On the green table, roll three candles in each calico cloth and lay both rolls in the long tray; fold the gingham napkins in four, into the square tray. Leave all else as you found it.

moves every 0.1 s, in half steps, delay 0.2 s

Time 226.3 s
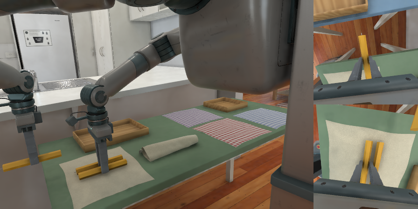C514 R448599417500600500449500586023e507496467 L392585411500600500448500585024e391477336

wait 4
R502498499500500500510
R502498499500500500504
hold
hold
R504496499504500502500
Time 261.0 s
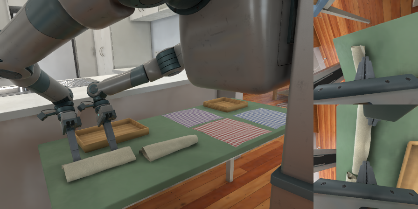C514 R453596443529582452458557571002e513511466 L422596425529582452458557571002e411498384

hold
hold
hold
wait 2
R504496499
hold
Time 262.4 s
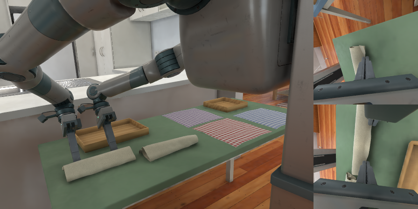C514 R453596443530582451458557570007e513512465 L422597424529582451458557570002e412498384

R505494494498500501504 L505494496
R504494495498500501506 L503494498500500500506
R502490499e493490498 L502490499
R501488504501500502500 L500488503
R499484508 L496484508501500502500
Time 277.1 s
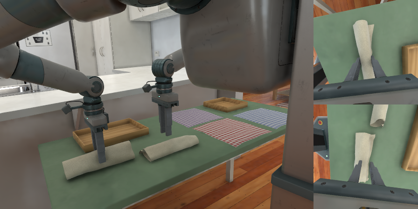C514 R505584456500600500449500586029e568490507 L443591426501600500448501586038e398486363

L494462522501500502492
L496472528
L496482538500500500492
L499488538
L500494527500500500494
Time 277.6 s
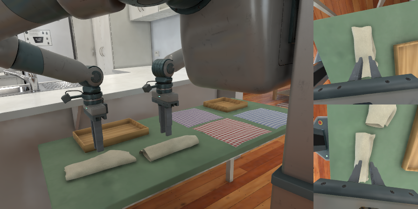C514 R505584456500600500449500586029e568490507 L442584431500600500448500586015e399483366

hold
L502496503500500500497
hold
L502498499
hold
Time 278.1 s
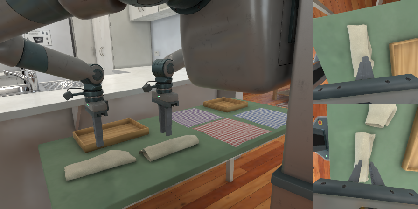C514 R505584456500600500449500586029e568490507 L442584434500600500448500586000e400482368

R504498499500500500507 L507498500500500500509
R512498503 L518498501
R523498508500500500520 L538498504500500500527
R539500516 L565498507
R552500523500498500538 L589498509500500500540
R566500528 L610500513500498500540
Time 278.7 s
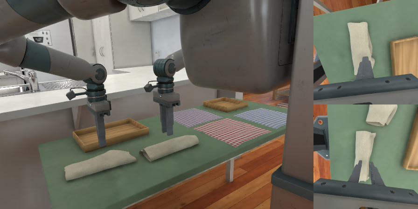C514 R508584457500600500449500586029e571490508 L447584435500600500448500586000e401483371

R574500532500498500529 L624500515500498500540
R578500531500498500500 L631502515500498500537e557524587
R578500531500498500514 L630500513500498500531
R572500529 L621500512
R562500526500498500505 L604502509500500500508
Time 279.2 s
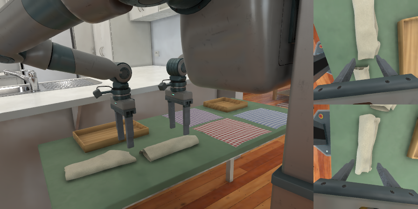C514 R523584464500600500448500585099e588488510 L471584438500600500447500585096e410488386

R547502520 L580502507
R531510512 L554510505
R516530505e510510497 L528530501
R508550501e495520496 L512552499
R502566499e488534494 L503568498
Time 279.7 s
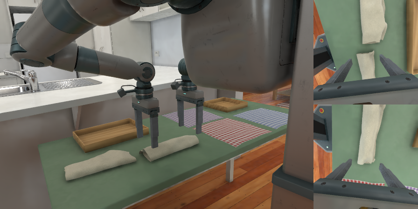C514 R532585468500600500447500585104e599487509 L486585440499600500447500585104e418491396

R500566497 L502568499
R500554497 L500554497
R500536497 L500536497
R500522497 L500522497
L500512497
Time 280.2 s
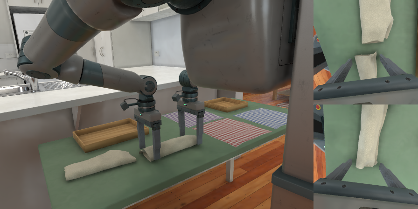C514 R532598468500600500447500585104e597494508 L487598440500600499447500585104e422500396

R499504498
hold
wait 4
L498498497
R499498496
hold
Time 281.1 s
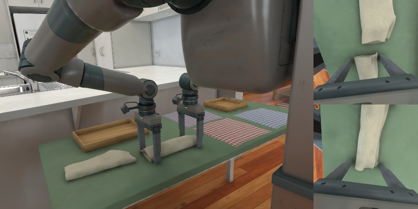C514 R532600468500600500447500585104e597495508 L487600440500600500447500585104e422502396

hold
hold
R500498497500500500492 L500498497500500500492
hold
hold
R500500500 L500500497
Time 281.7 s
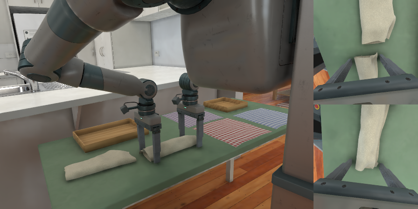C514 R532600468500600500447500585096e597495508 L487600440500600500447500585096e422501396

R500500500500500500492 L500502497500500500492
hold
R500500497500500500490 L499500498500500500490
L499500498
R500500497
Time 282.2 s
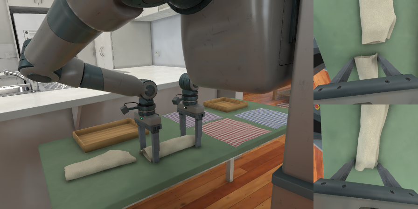C514 R532600468500600500447500585078e597495508 L487600440500600500447500585078e422502396

R499502498 L500502497
R499502498502500499490 L500502497500498500490
L500502497
R500502497 L500502497
R500502497500500500500 L500504497
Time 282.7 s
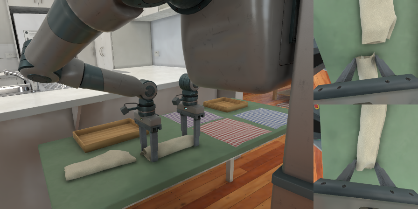C514 R532600468500600500447500585068e597496508 L487601440500600499447500585068e422502396

R500500497500500500490 L500502497500500500490
hold
R502502496500500500490 L500502497500502500490
hold
R502502496500500500490 L500502497500500500490
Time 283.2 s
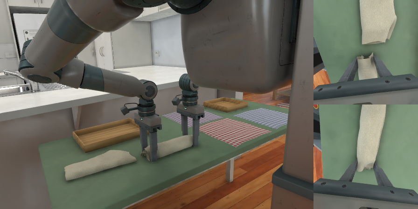C514 R532600468500600500447500585048e597496508 L487601440500600500447500585049e422502395

L500502497500500500500
R502500499
hold
R502502499
hold
R500502497499500498500 L500500497
hold
L500502497
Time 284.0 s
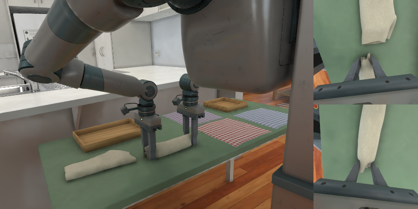C514 R532601468499600500447499585038e597496508 L487601440500600500447500585039e422502396

hold
hold
hold
hold
L500500497
hold
R502500499 L500502497
hold
R502502499
hold
hold
hold
L500500497
hold
L500502497
hold
hold
hold
hold
hold
hold
hold
hold
hold
L500500497
hold
L500502497
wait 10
L500500497
hold
L500502497
hold
R500502497500500500490 L500502497500500500490
hold
R502502496500500500497
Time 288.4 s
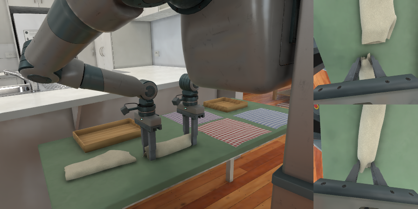C514 R532601468500600500447500585037e597496508 L487601440500600500447500585039e422502395

R502502496499500498490 L500502497500500500497
hold
R502502499499500498509
hold
hold
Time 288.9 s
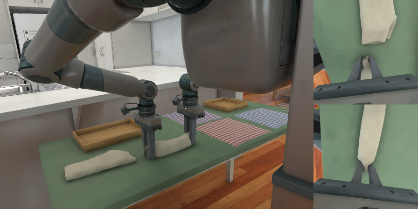C514 R532601468500600500447500585023e597496508 L487601440500600500447500585026e422502395

R500502500500500500490 L500500497500500500490
L500502497500500500490
hold
hold
R502500496502500499491 L500502497500500500492
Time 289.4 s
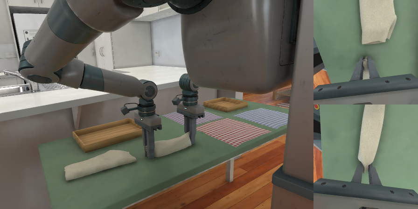C514 R532600468500600500447500585018e597496508 L487601440500600500447500585016e422502395

L500500497
R500502497500500500495
R500502497499500498495 L500502497
hold
L500500497
